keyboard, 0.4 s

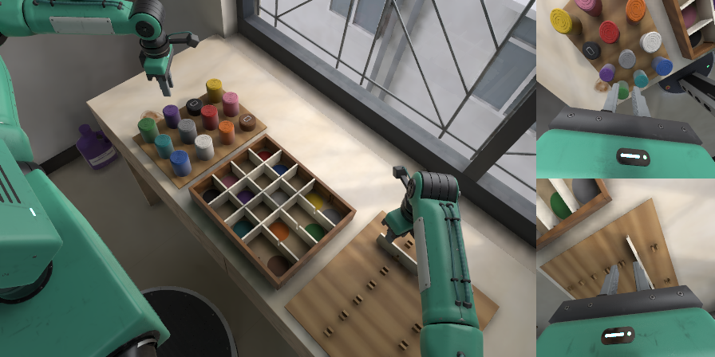R 326 796 346, 0 100 0, 90 0 43, 28. L -259 707 735, 0 100 -1, -4 -1 -100, 25. Base. Camera 935, 2 85 53, 100 -2 0

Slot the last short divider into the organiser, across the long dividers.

R> d48 f2 s27 q14
